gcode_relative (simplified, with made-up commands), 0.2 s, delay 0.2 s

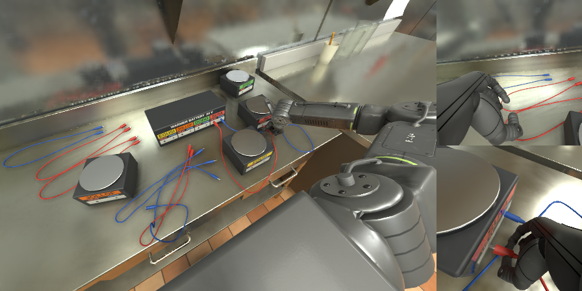R 450 -493 20, 39 30 -87, -5 -94 -35, 2, tips 15 28 90, 17 48 91, 5 38 53, -9 36 47, -18 35 43. L 562 360 208, 20 -51 -84, -94 -34 -2, 10, tips 15 -24 90, 14 -55 92, 5 -36 62, -8 -34 55, -18 -33 50. Base. Head -30 51. Camera 118 -39 553, 54 -32 -78, -51 -86 0

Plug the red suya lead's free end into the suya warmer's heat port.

T1 G91 G1 X2.6 Y-0.4 Z-0.1 A0.0 B0.0 C0.0 S0.0
T2 G91 G1 X0.0 Y0.0 Z0.0 A0.0 B0.0 C0.0 S9.6
